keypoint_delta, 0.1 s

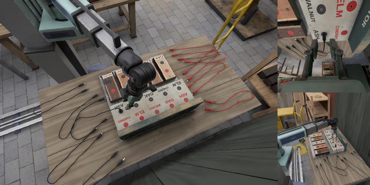R -61 628 225, -31 95 -11, 34 0 -94, 30. Base. Camera 1606, -1 91 41, 100 1 0

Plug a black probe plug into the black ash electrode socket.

R468475491550512517553512519 B500500500
